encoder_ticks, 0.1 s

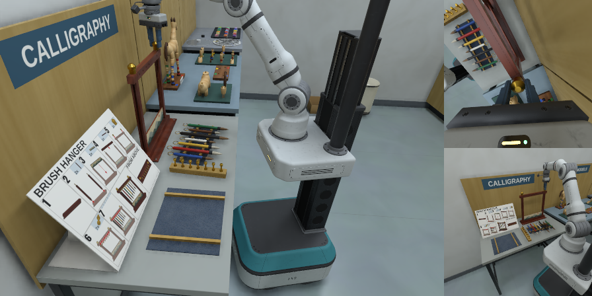R joints 31 32 58 0 90 -84, 590 -313 382, 0 0 -100, 80 -59 0, 29. Torso joints 442. Base. Camera 507 957 687, -14 -82 -56, -99 16 2
2396,2414,2711,2047,3067,1091,29,442,0,0,2048

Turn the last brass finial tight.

2396,2414,2709,2047,3069,1433,0,442,0,0,2048
